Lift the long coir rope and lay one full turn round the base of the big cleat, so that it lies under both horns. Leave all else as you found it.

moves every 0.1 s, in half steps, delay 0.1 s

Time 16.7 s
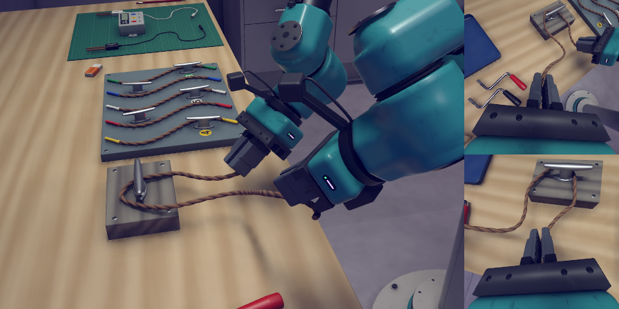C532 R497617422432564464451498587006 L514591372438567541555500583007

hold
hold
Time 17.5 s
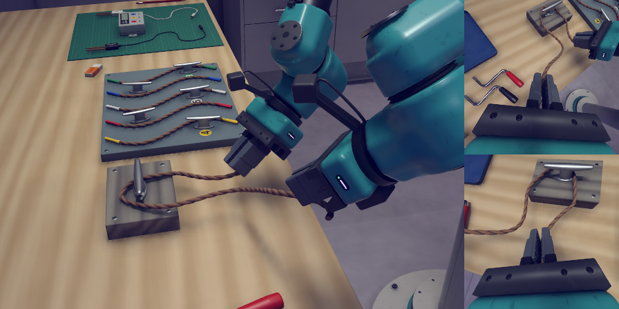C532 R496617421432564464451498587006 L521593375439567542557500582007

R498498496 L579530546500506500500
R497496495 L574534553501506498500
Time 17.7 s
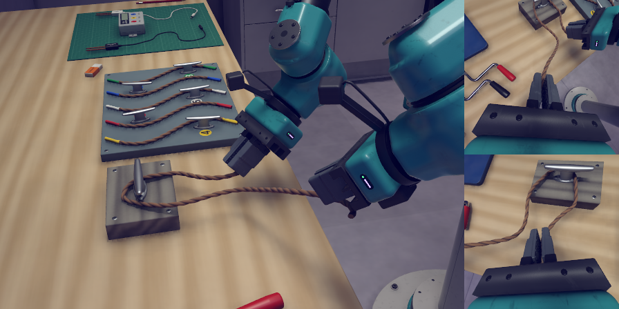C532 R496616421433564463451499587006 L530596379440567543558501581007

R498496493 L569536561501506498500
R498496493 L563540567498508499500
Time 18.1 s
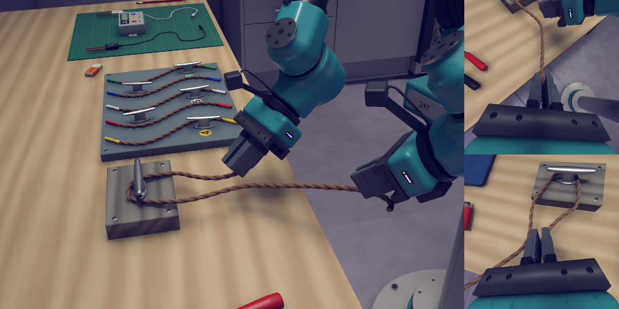C532 R496615420433564462450499587006 L544605393442568545562501578007

R493496486 L539542586501506498500
R493494478 L534544592500508500500
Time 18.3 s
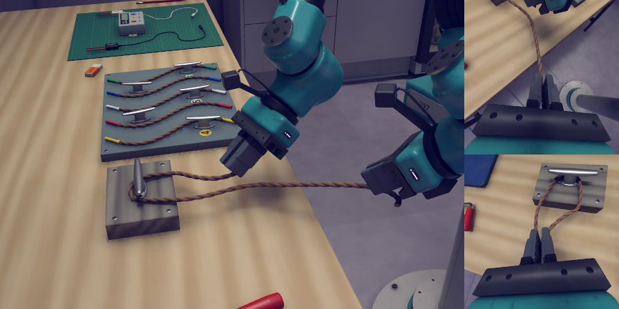C532 R495615418434564462450500587006 L549610403443568547564500577007

R485496469500504500500 L526542593500508500500
R481500460498506499500 L519538595501506498500
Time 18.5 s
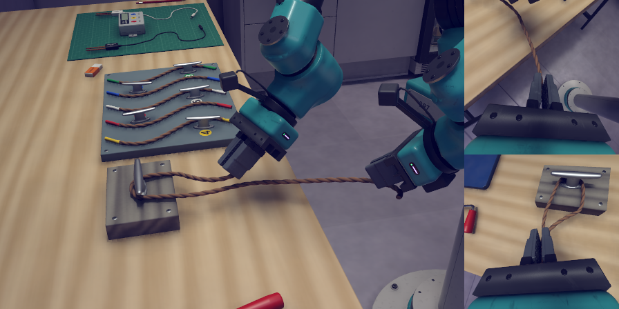C532 R494614416433564462450500587006 L552615413444568548566500575007

R475504452498508499500 L510534596501506498500
R469504444499510502500 L505532599500508500500
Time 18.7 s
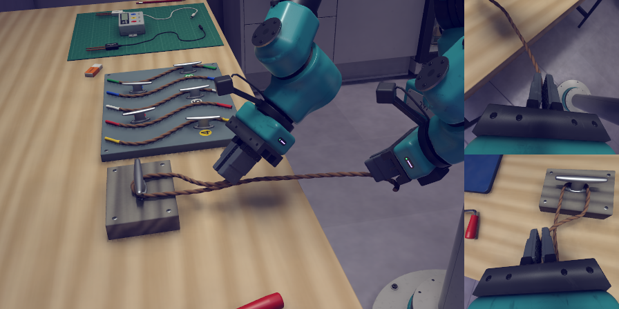C532 R491615411433565464453500588006 L554619423446568549567500574007

R461510435499512502500 L500528595500506500500
R452512430499512502500 L494524590500506500500
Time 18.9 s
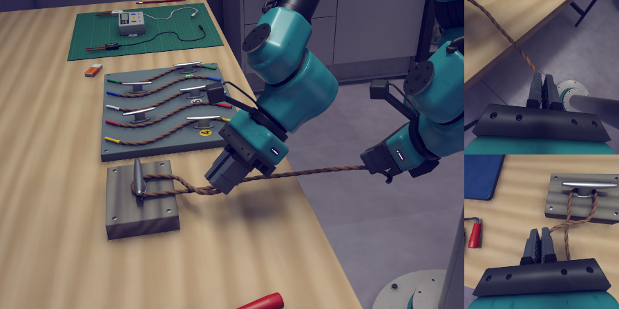C532 R488615404431564467457500590006 L554622434447568551569500572007

R444514433500514500500 L492518577500506500500
R440512441499516502500 L492512564
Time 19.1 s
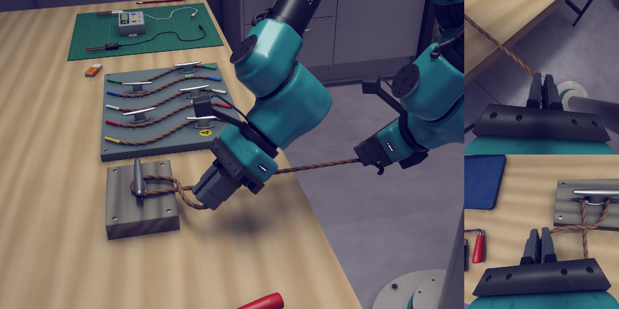C532 R482617397430564470461500592006 L553625444448568551571501571007

R438510452499514502500 L494508550501504498500
R439506466499510502500 L496506536
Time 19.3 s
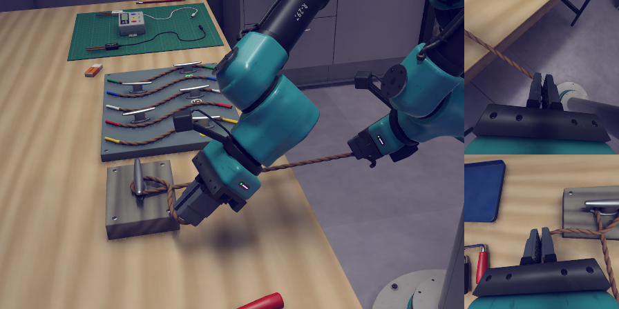C532 R476618391428565475467500594006 L552626450448568552571501570007

R446504477499506502500 L496504526
R461502485 L497502513
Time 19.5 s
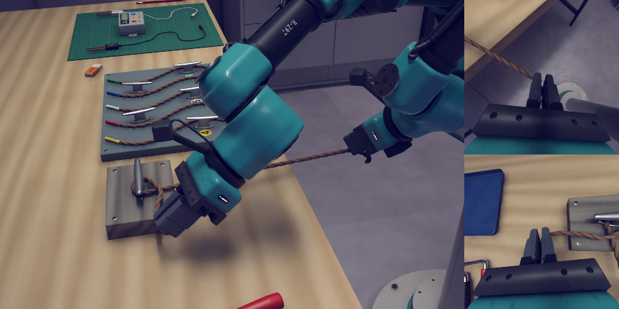C532 R469619388427565477471500596006 L551626454449568552572500569007

R477502493 L492500491
R493504502 L486500464
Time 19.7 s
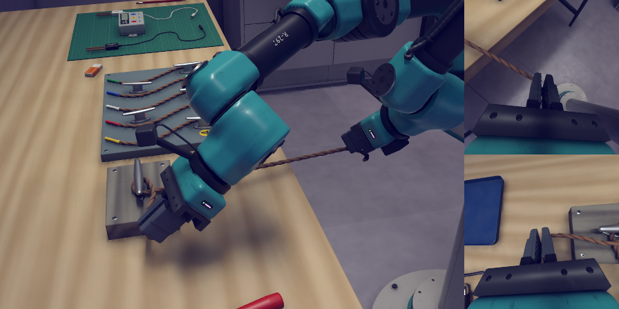C532 R465619386427564478471500596006 L551626454449568552572500569007

R500500506 L474500441502498501500
R502500507 L464500425502496501500
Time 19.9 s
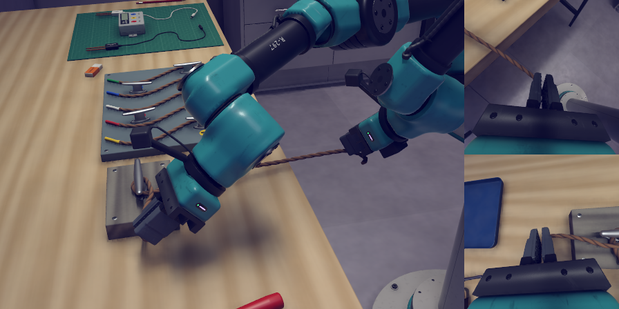C532 R465619387427564477471501596006 L549626450449568553572500569007

R503502508 L460502421
R503502508 L459502422500496500500
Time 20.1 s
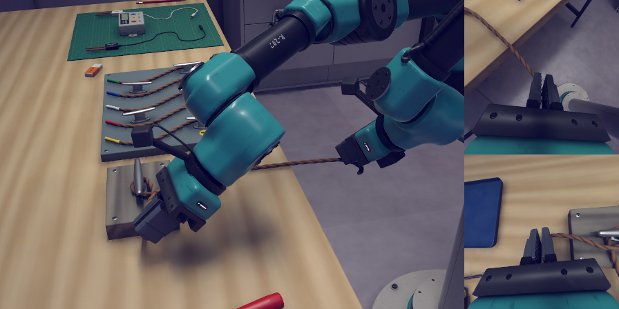C532 R465619387427564477471500596006 L545626441448568553571500570007

R501502508 L462502433
R502502507 L471500448499496502500
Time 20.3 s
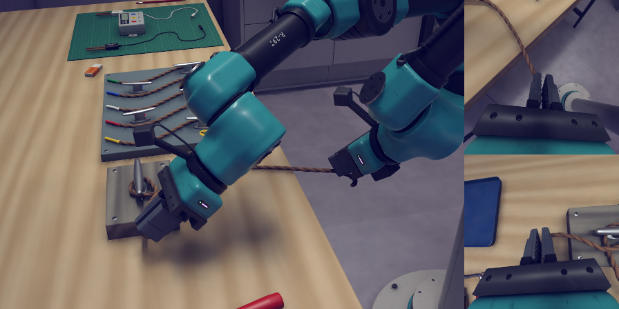C532 R466619388427564477471501596006 L540627433448567552570499571007

R500502506 L481500470
hold
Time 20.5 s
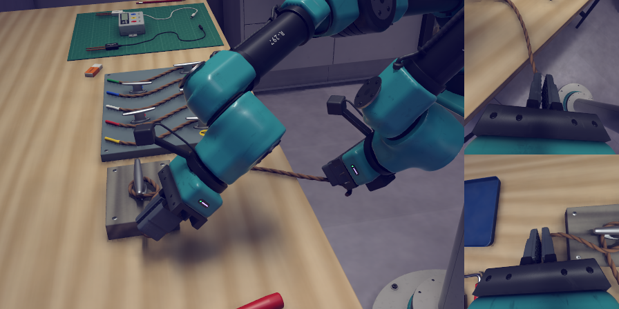C532 R466620389427564477471501596006 L538627428447567551570500572007

hold
hold
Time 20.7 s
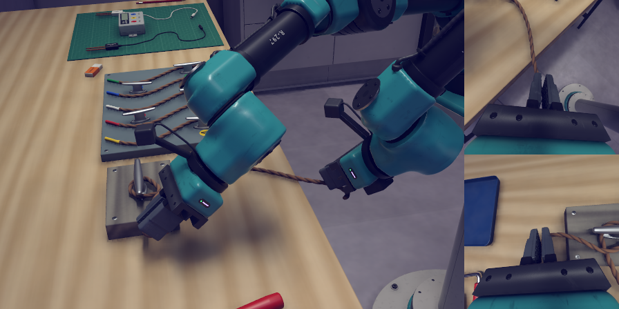C532 R466620389427564477471501596006 L537627428447567551569500572007

R501496498500502500536
R500492500 L500498497
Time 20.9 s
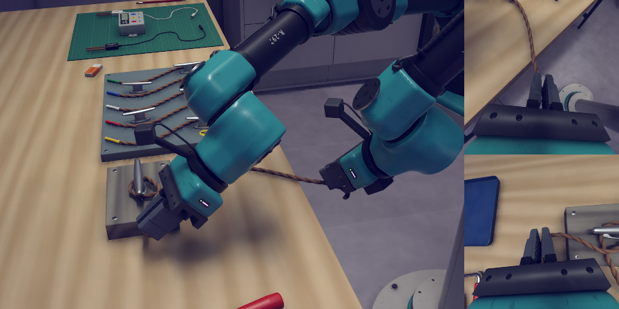C532 R466620389427564477471501596007 L537627428447567551569500572007

R500482500 L493496489502502501500
R500468503500498500500 L485496477
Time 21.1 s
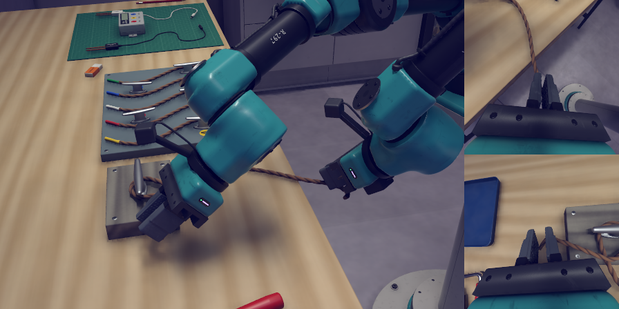C532 R466619389426564478472500596025 L537627427447567551570500572007

R505450510 L476496466502502501500
R507436522501498498500 L468494457503504503500
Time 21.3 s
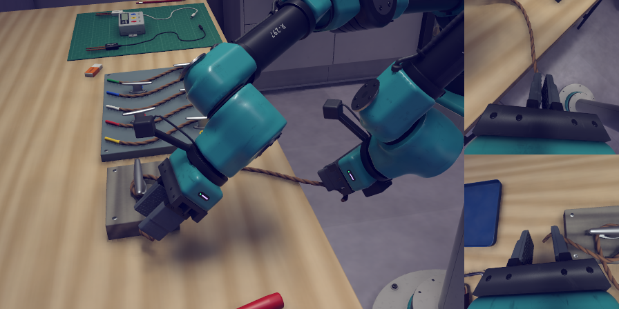C532 R466614390427564477471501596042 L535626424447567552570500571007

R513430537501496498500 L465494454503504503500
R517432551501496498500 L464498456503502503500
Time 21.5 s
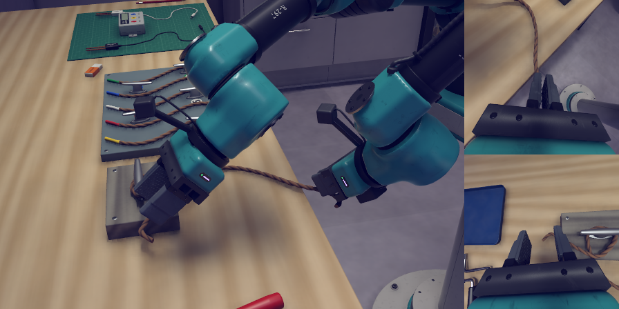C532 R467607393427564477470500595042 L532625419447566554571500570007

R524438568500498497500 L461500456503502503500
R529452577501498496500 L458506456502504504500
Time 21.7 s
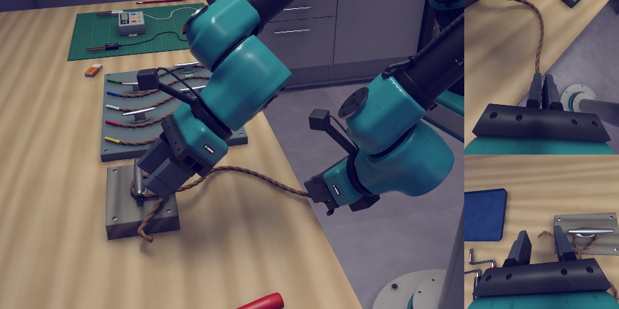C532 R469600399427564476469500595042 L528625414447565555572499569007

R528462584503496497500 L459508459502504504500
R529474586501496498500 L459510462503502503500
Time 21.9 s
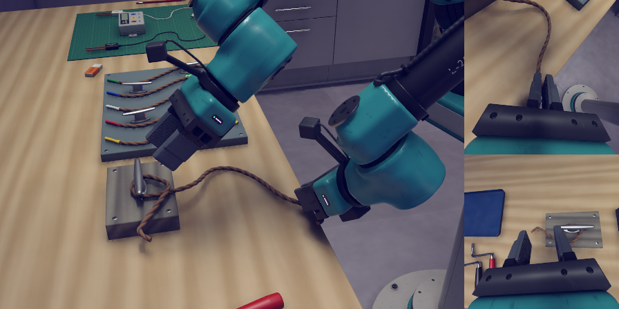C532 R473595407428565475468500595042 L523626410447563557573500568007

R531482587500498497500 L465508470502502501500
R530490581501498496500 L473508479502502501500
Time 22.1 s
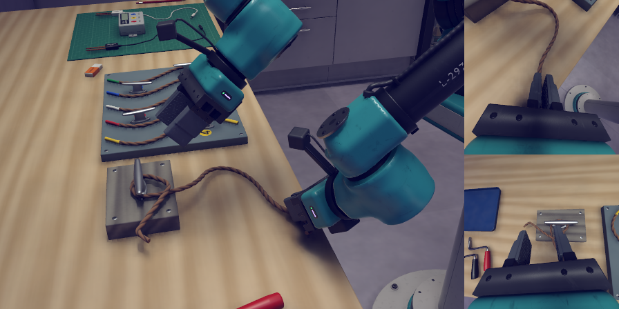C532 R476592417429565474466500594042 L519627406448562558574500567007

R524496568 L487506491
R518500552501498498500 L495502496
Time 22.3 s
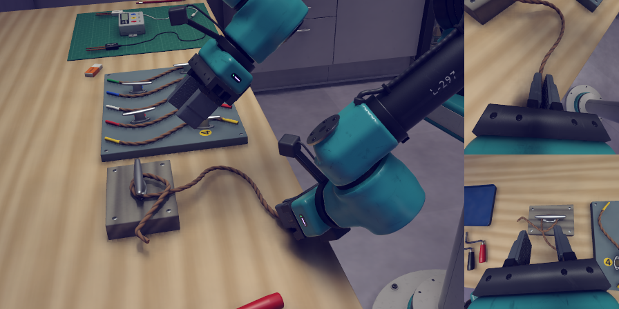C532 R479591425430566474465501594042 L516628404448562559575500566007

R509502529
hold
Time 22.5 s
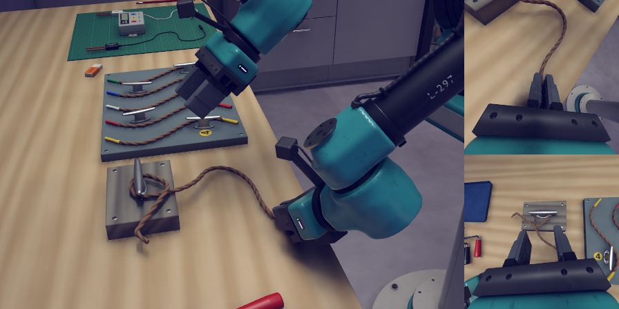C532 R481591430430566473465500594042 L516628404448562559575500567007

hold
hold
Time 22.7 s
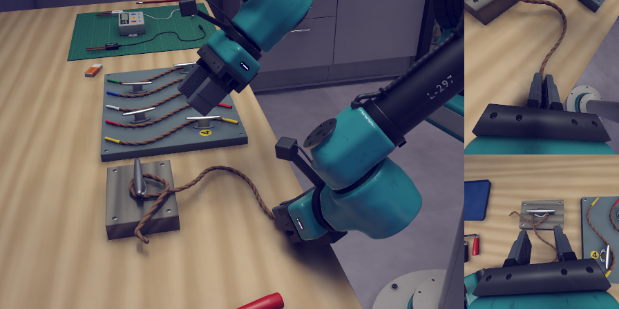C532 R481591431430566473465500594042 L516628404448562559575500567007

L500498500500500500540
L500496500
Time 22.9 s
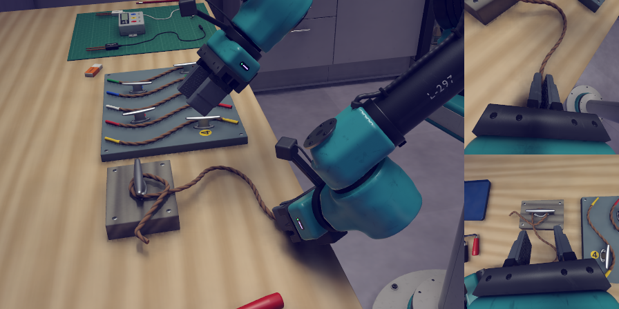C532 R481591431430567474465500594042 L516628404448562559575500567007

L500494500
L500490500
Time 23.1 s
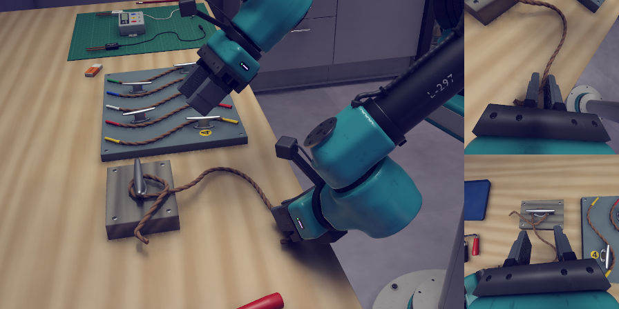C532 R481591431430567474465500594042 L516627404448562559575500567022

L501478498
L503466500
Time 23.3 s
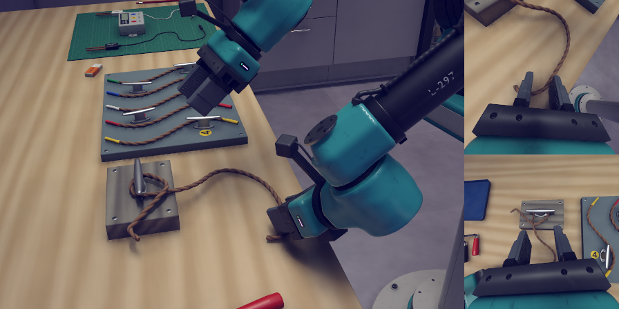C532 R481591431430567474465500594042 L516626404448562559575500567040

L507450498
L513438498
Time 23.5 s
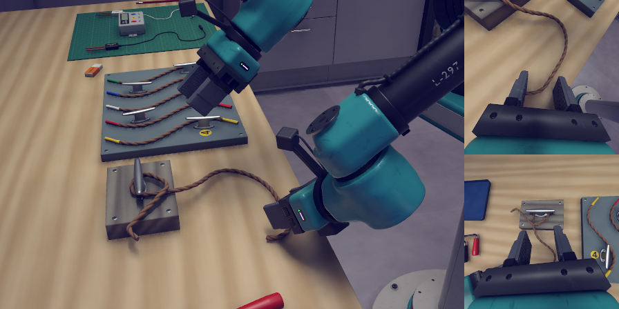C532 R481591431430567474465500594042 L517621404448562559575500567047

L525428495
L536424494
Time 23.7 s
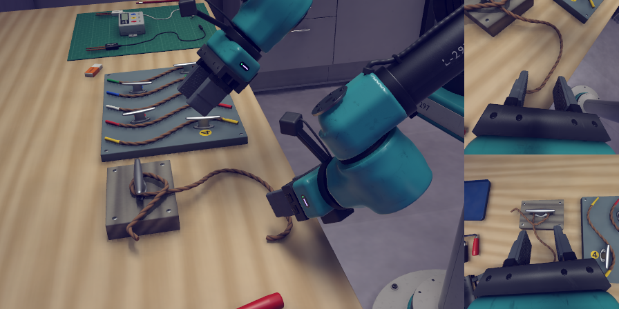C532 R481591431430567474465500594042 L519614403448562559575500567047

L549430492
L553444490500500500500
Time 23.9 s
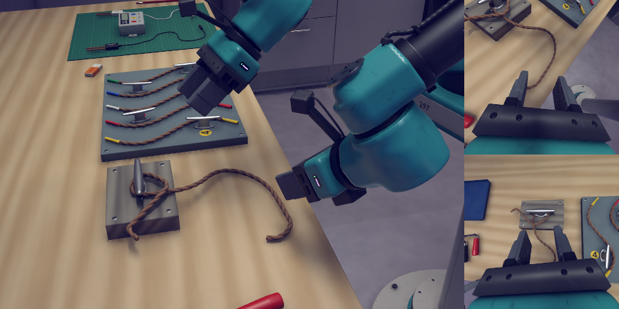C532 R481591431430567474465500594042 L523606403448562558574500567047

L550458490
L539476494
